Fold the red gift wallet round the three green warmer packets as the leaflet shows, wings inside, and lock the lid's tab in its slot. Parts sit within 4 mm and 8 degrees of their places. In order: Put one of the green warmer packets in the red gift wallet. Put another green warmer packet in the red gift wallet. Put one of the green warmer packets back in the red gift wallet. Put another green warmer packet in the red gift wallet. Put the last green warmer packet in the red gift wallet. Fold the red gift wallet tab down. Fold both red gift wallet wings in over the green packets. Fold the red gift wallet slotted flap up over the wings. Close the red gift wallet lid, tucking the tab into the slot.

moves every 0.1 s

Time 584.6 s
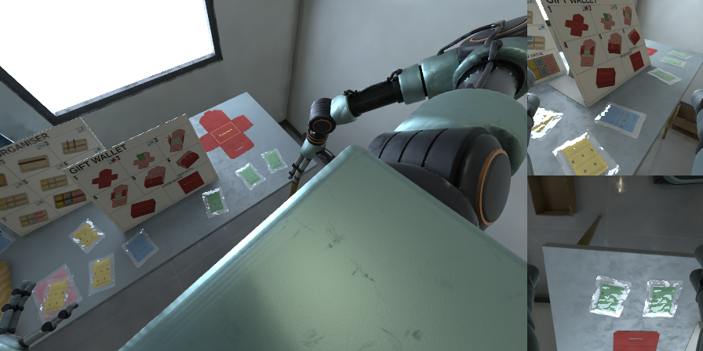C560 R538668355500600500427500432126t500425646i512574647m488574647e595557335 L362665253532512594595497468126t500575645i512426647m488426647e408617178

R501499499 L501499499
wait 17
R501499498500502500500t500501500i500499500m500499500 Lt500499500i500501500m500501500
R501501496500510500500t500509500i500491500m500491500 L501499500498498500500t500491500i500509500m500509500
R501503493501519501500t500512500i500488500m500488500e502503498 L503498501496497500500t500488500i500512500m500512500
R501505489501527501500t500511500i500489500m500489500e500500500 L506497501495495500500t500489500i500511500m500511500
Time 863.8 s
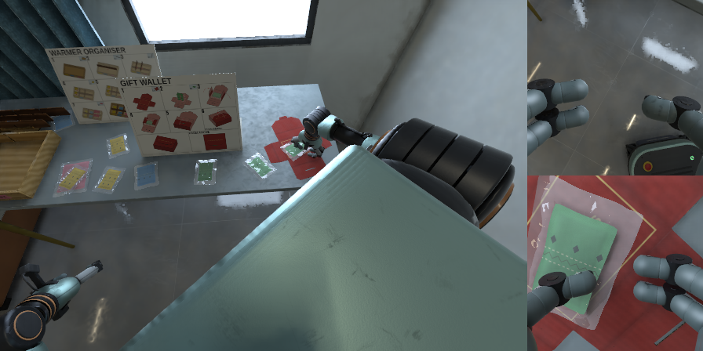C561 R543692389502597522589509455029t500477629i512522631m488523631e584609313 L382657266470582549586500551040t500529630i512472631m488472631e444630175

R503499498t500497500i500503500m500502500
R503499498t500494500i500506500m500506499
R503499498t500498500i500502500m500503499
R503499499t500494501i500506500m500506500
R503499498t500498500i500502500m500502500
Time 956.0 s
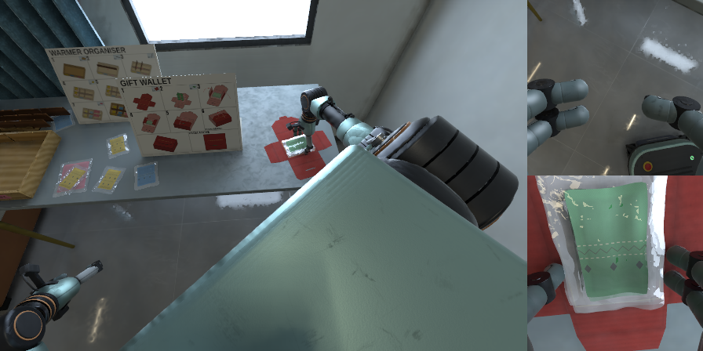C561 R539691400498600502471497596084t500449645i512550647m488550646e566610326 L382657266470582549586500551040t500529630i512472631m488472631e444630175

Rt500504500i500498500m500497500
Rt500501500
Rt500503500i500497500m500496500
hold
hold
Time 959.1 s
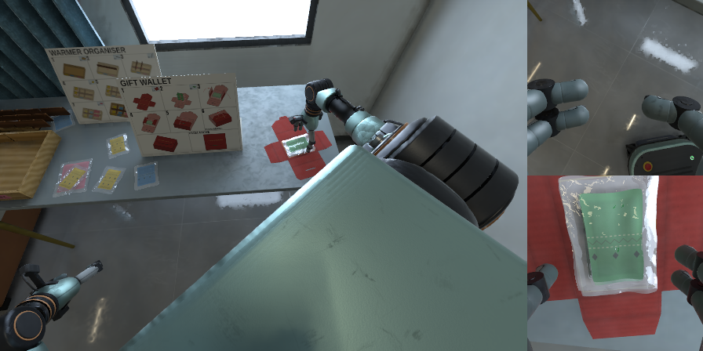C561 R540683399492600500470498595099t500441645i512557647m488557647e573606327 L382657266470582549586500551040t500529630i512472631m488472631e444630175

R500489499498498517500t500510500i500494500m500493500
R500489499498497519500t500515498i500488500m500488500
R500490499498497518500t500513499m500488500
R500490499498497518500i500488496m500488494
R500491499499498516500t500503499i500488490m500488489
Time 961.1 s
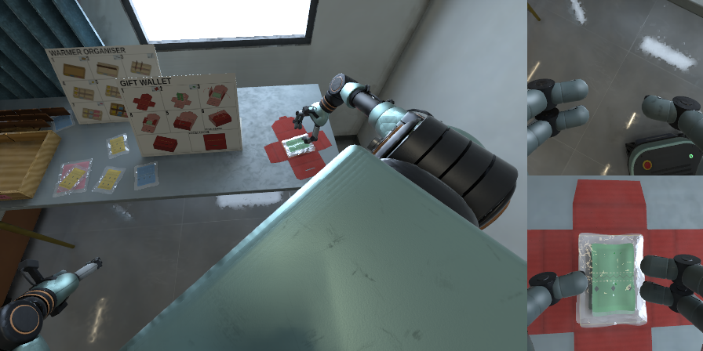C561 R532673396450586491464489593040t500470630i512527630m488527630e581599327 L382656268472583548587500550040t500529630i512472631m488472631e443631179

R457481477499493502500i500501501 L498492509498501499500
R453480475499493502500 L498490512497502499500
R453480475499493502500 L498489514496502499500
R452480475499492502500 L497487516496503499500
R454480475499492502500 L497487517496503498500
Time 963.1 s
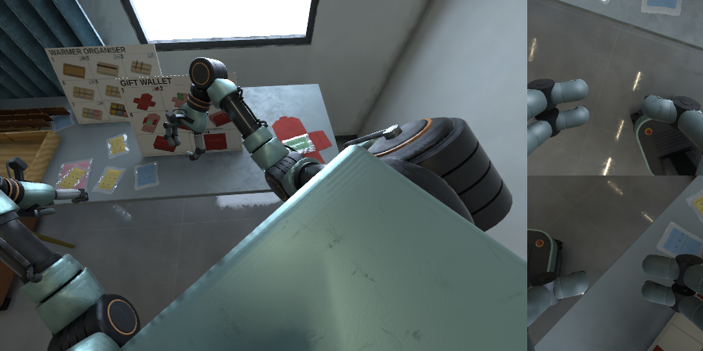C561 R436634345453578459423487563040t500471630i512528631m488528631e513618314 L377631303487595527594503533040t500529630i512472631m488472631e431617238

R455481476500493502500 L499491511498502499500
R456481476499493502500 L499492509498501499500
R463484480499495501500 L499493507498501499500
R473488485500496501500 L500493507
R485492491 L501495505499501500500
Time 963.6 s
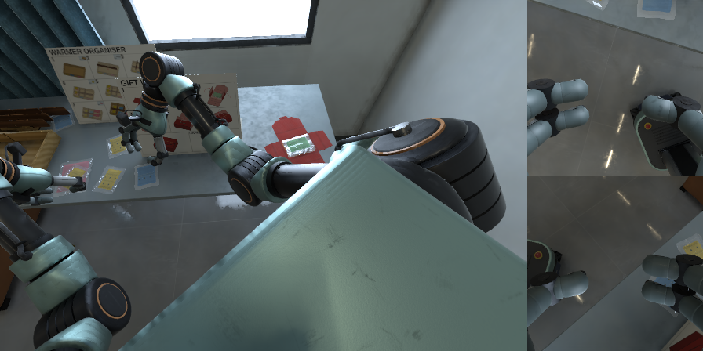C561 R416627334456577453417486555040t500471630i512528631m488528631e495610309 L376628309490597524595502531040t500529630i512472631m488472631e428612244

R495496496500499501500
hold
L501499499
hold
hold
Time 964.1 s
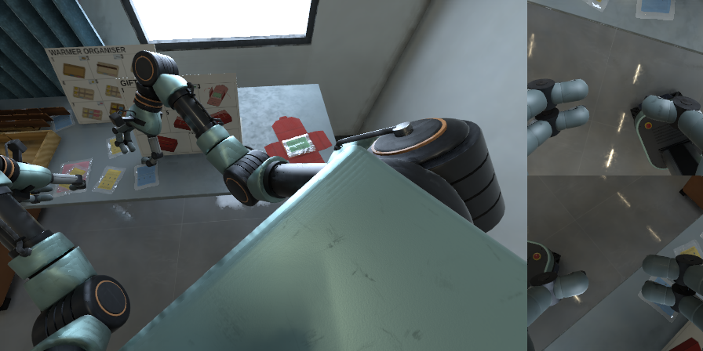C561 R414626333456577453417486554040t500471630i512528631m488528631e493609309 L376627309490597523595503530040t500529630i512472631m488472631e428611244

B500500499
B501498494
B504495484
B506491472
B509487460
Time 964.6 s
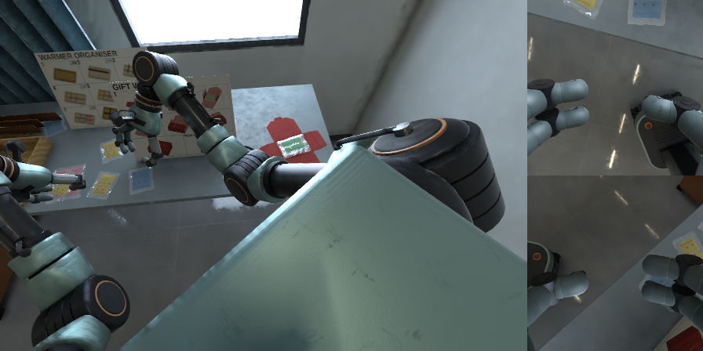C560 R414626334456577453417486554040t500471630i512528631m488528631e494609310 L376627310490597524595502530040t500529630i512472631m488472631e428611246

B511483451
B513480442
B513478435
B514476427
B515474422
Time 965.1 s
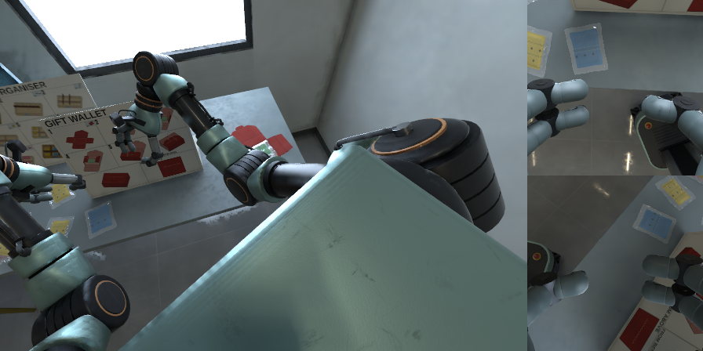C561 R415626334456577453417486554040t500471630i512528631m488528631e494609309 L376627309490597523595503530040t500529630i512472631m488472631e428611245

B516473419
B517472416
B516473419
B516473420
B516474423
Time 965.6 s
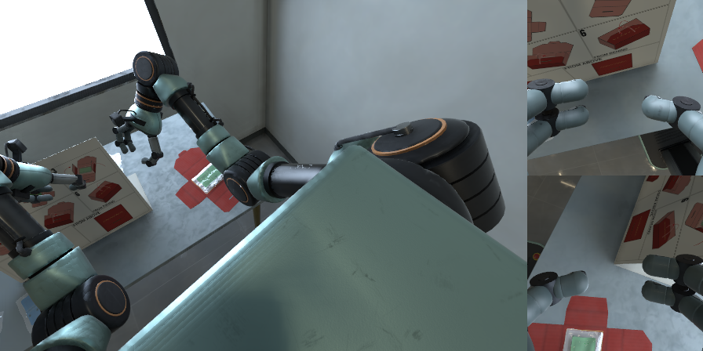C561 R415626333456577453417486554040t500471630i512528631m488528631e494609308 L376627309490597523595503530040t500529630i512472631m488472631e428611244

B515476428
B513478433
B512480440
B510483450
B509487460
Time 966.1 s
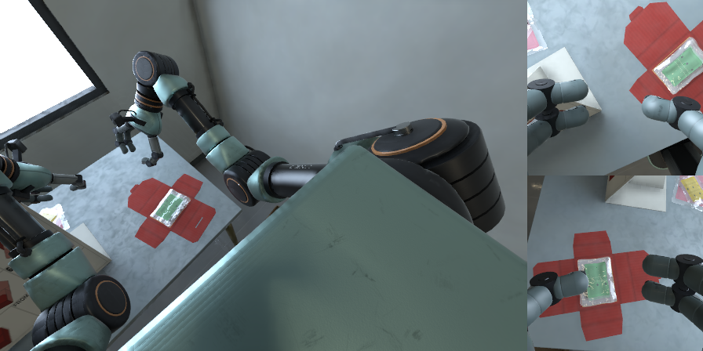C561 R414626333456576453417486554040t500471630i512528631m488528631e493609308 L376627309490597523595503530040t500529630i512472631m488472631e428611244

B506491470
B504495482
hold
hold
B500500500
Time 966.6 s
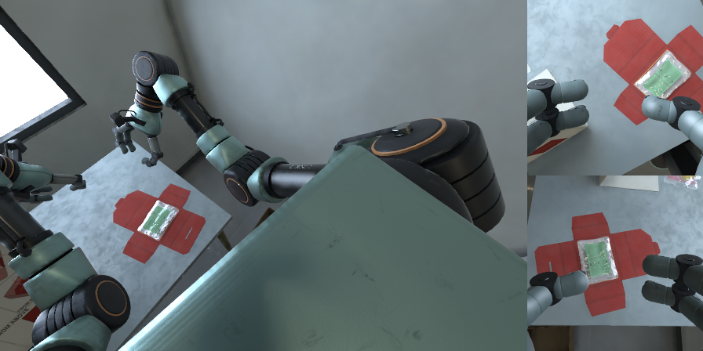C561 R414626333456577453417486554040t500471630i512528631m488528631e493609308 L376627309490597523595503530040t500529630i512472631m488472631e428611244

R500500499 L500501499
R501505500e500504502 L501505500e499504501
R502510501e500510502 L502510500e499510501
R502516499e500516502 L501515499e499516501
R501519499e500519501 L500519499e499519501
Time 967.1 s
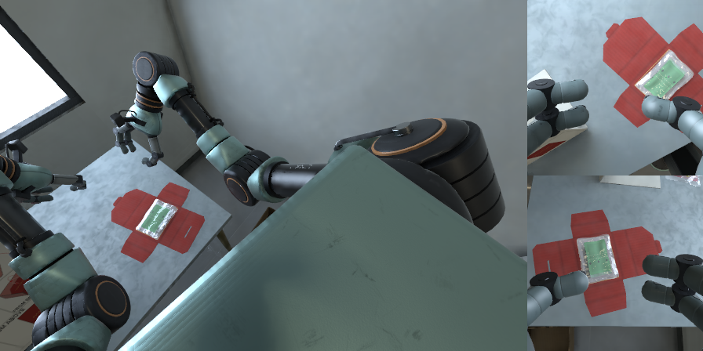C561 R414626334456577453417486554040t500471630i512528631m488528631e493609309 L376628309490597523595503530040t500529630i512472631m488472631e428611244

R500524498e500521501 L500524499e499521500
R500525499e500521501 L501525499e500522499
R501523499e500521501 L501523499e500522500
R501520500e500520502 L501519500e499520501
R501519499e500520502 L501519500e499520501
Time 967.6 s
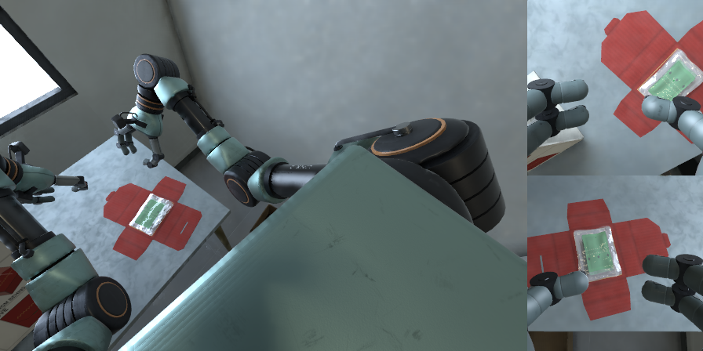C561 R414627334456577453417486554040t500471630i512528631m488528631e494610309 L376629309490597523595503530040t500529630i512472631m488472631e428612244

R501521499e500520501 L501521499e499521501
R501521499e500521501 L501522499e499521500
R501520499e499520502 L501519499e499520501
R501520499e499520502 L501520499e499520501
R501521499e499520501 L501520499e499520501
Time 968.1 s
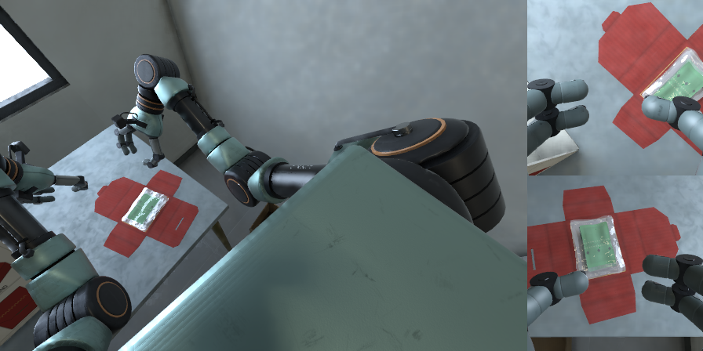C561 R414628334456577453417486554040t500471630i512528631m488528631e494610309 L376629309490597523595503530040t500529630i512472631m488472631e428612244

R501520499e499520502 L501520499e499520501
R500519499e499520502 L500519499e498520501
R500519499e499520502 L500520499e498520501
R501521499e500521501 L501522499e499521500
R501520499e500520501 L501520499e499520501
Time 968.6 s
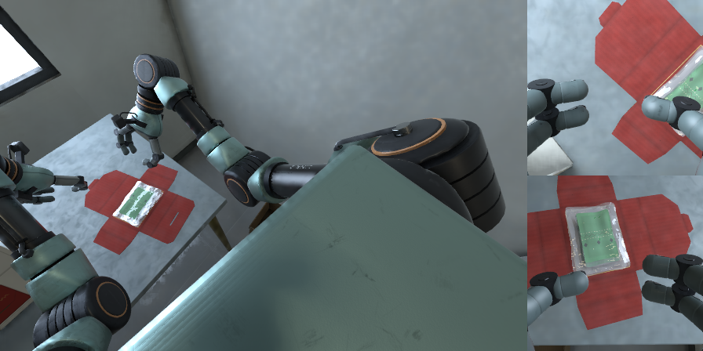C561 R414628333456577453417486554040t500471630i512528631m488528631e494610309 L376629309490597523595503530040t500529630i512472631m488472631e428612244

R501519500e500520502 L501519500e499520501
R501520500e499520502 L501520500e499520501
R501522499e500521501 L501522499e499521500
R501519499e499520501 L500519499e499520501
R500514499e498518502 L500513499e497518502
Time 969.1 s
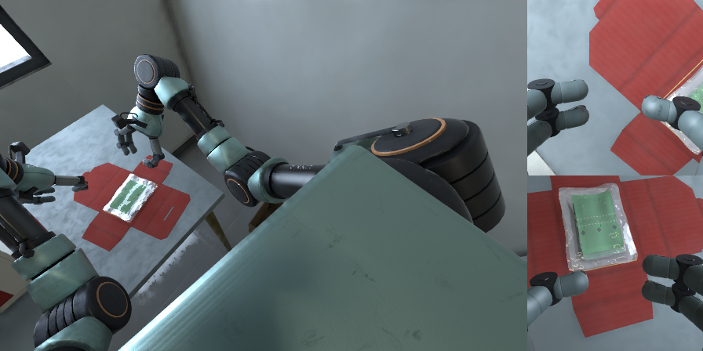C561 R414627334456577453417486554040t500471630i512528631m488528631e494610309 L376629309490597523595503530040t500529630i512472631m488472631e428612244

R500509499e498513502 L501508499e497513503
L501503499
R501499499
hold
hold
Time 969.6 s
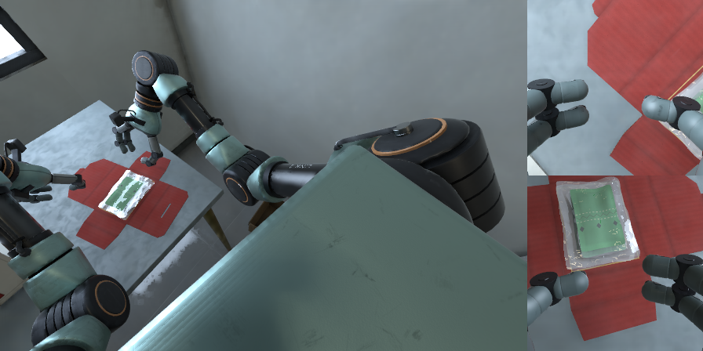C561 R414626334456577453417486554040t500471630i512528631m488528631e493609309 L376627309490597523595503530040t500529630i512472631m488472631e428611245

hold
R500509501502500499500 L496506505497500498500
R499518501503500497500 L490511511494500495500
R499524501503500496500 L486515515492500493500
R498524501504500497500 L484517516492500492500
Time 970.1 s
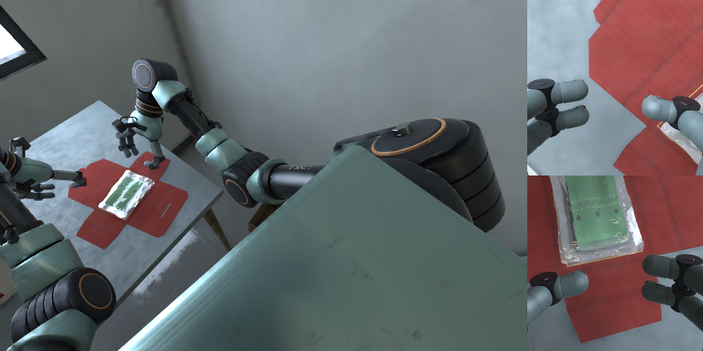C561 R414632334459579455417487553040t500471630i512528631m488528631e493610308 L372631313496599516595499530040t500529630i512472631m488472631e422605248

R499522501503500497500 L487517514493500492500
R500518500 L490518510494500494500
R501514500 L495518505497500497500
R502512499 L499515502
R502510499 L501511500
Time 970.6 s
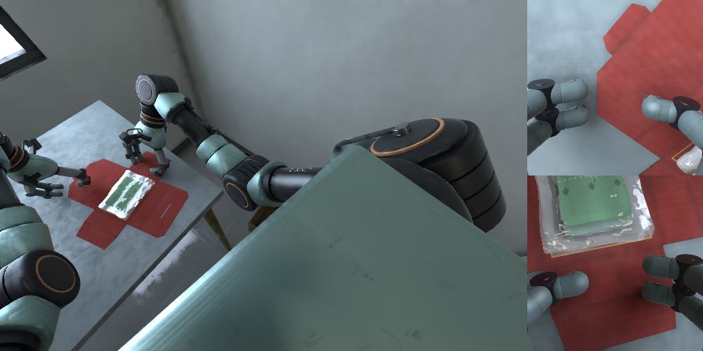C561 R413641335461582457416487553040t500471629i512528631m488528630e493611306 L368641318505600507595493530040t500529630i512472631m488472631e414595252

L501506499
Rm500499501
Rm500498501
Rt500499502
L502500501
Rt500499502 L504500502
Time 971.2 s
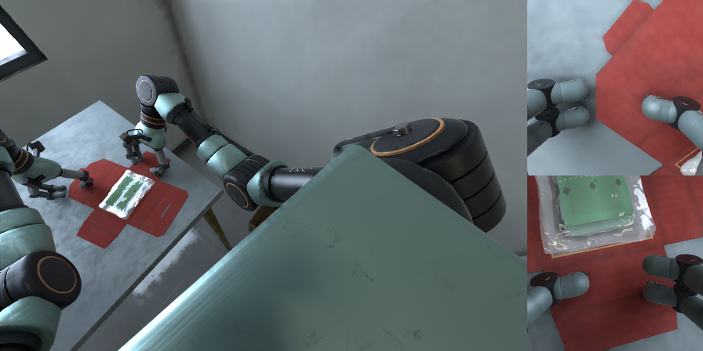C560 R413641335461582458416487553040t500471628i512528631m488529630e493611307 L368642318505600507595493530040t500529630i512472631m488473630e414595252

R501507500500500500500m500498501 L507501502m500499501
Rm500498502 L508501502
Rt500499503m500498502 L507501502
hold
L503501501m500501501
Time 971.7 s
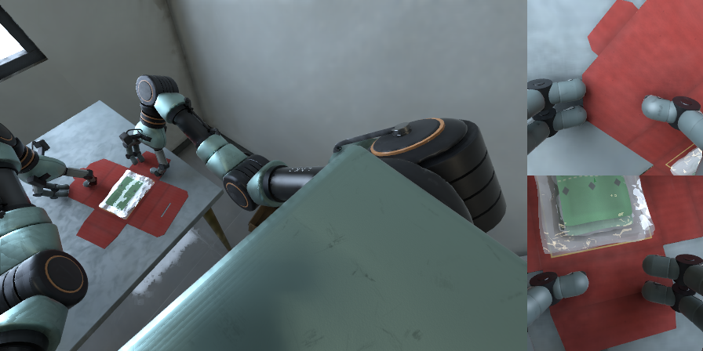C560 R413641335461582458416487553040t500471629i512528631m488528631e493610307 L370642319504600507595494531042t500529630i512470631m488470630e415596253

Rt500499502m500498501
Li500503499m500502501
Lm500503501
Rt500499502
Li500504499
L503499501500500501500m500504501
L504495501502500504500i500505499
R502508499 L504491501503500506500m500504500
L504489500503500507500i500501500m500506498
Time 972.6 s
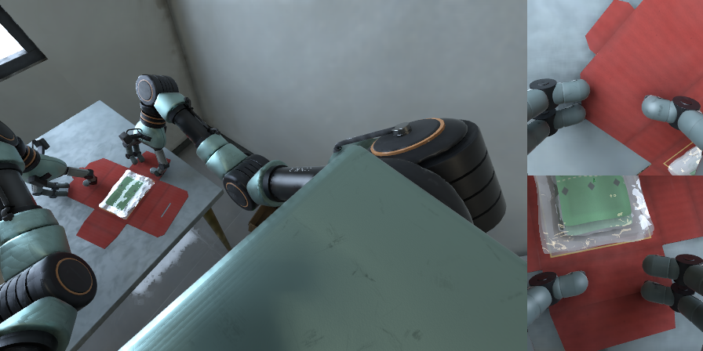C560 R413641335461582458416487553040t500470629i512528631m488528631e493610307 L371640319499600509595498531040t500529630i512474630m488469633e419599252

L505489500503500507500i500498500
Rm500499501 L506489499503500507500m500507497
Rt500500502 L507488499503500507500m500508496
L507488499504500508500
Rm500499500 L508486498505500505500m500509495
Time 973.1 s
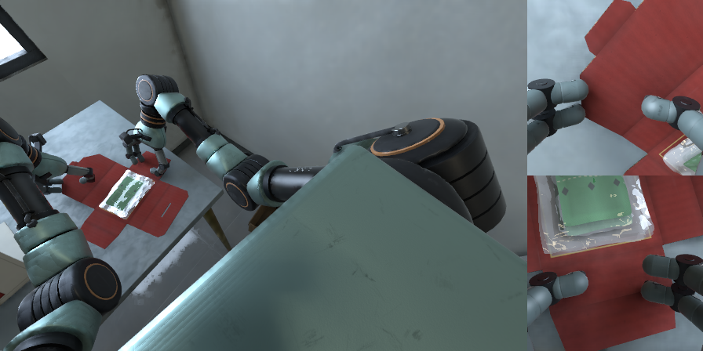C560 R413641335461582458416487553040t500471629i512528631m488528631e493610307 L372635318486598515595509531041t500529630i512472630m488469632e426605251

L511484497506500500500m500509496
Rm500499500 L512484496505500497500m500510496
L510486496505499496500m500501500
L507492497m500496502
L503496498501499498500m500495502
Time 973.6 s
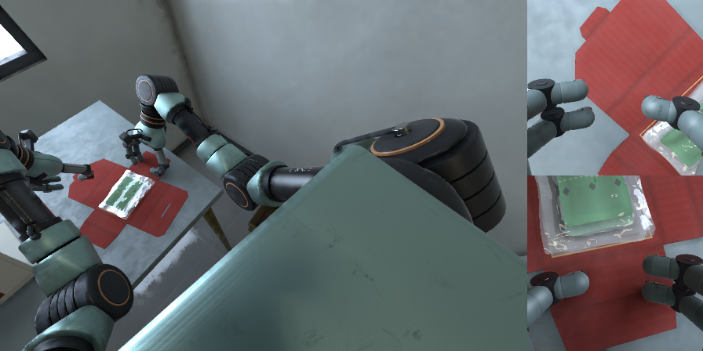C560 R413641335461582458416487553040t500471629i512528631m488528631e493610307 L377628317489596524595503532038t500529630i512472630m488476629e429608249

hold
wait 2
L500500500
hold
Rt500499503 L500501501
hold
